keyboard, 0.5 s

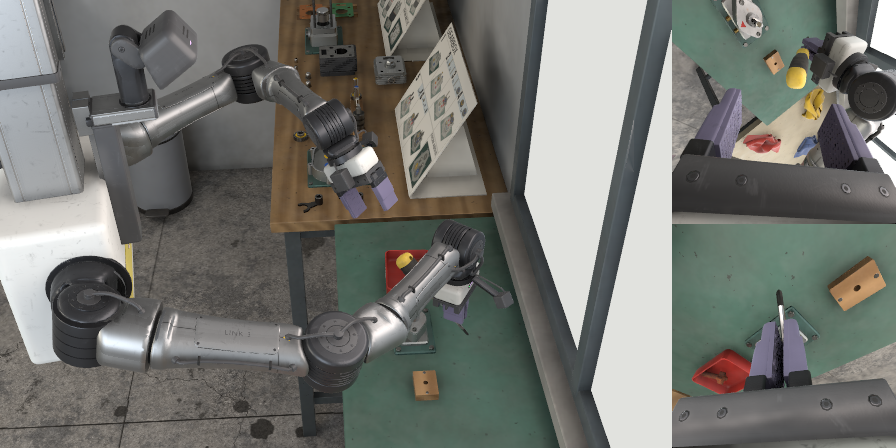R 184 1154 1170, 2 100 2, -50 3 -87, 5. L 32 978 1285, 45 84 -32, 70 -55 -46, 72. Base. Camera 1280, -2 62 78, 100 4 0

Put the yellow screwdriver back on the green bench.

R> d36 f35 s37 k9 q3 l18 x5 L> a28 r6 w25 z22
